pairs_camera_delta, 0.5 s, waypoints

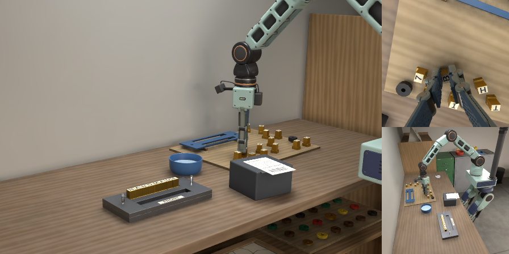R 156 55 1621, -2 97 25, 24 -24 94, 14. Base. Camera 1298, 2 -97 -25

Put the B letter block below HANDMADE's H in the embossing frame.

position x=-13 y=-45 z=-35 rotation rx=-0.4 ry=+7.0 rz=+1.8 grip=-7 | base forward=+0 left=+0 turn_left=+0.0
